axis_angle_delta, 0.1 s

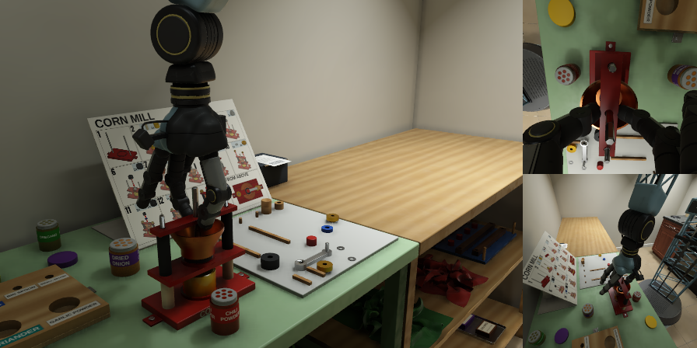R 695 -79 157, 1 -1 -100, 93 -37 2, 20, tips 0 -24 175, 30 107 171, 0 19 178, -30 95 176. Camera 320 546 431, 37 -89 -28, -92 -38 -1

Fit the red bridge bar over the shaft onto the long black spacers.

position: 0.0 0.0 -0.1; gripper: 2.2; thumb: 0.0 -0.1 0.0; index: 0.0 0.1 0.0; middle: 0.0 0.1 0.0; ring: 0.0 0.0 0.0
